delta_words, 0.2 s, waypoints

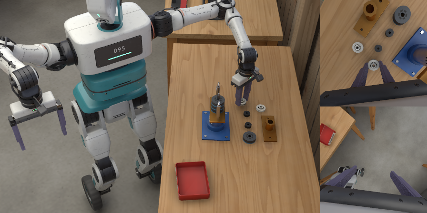R -404 1108 983, 0 100 0, -89 0 -45, 128. L 340 1443 1492, 0 100 0, -76 0 -65, 40. Camera 2301, -2 70 71, 100 2 0

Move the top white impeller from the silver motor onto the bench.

R right 0 cw 1 L down 24 tipaway 0 open 18
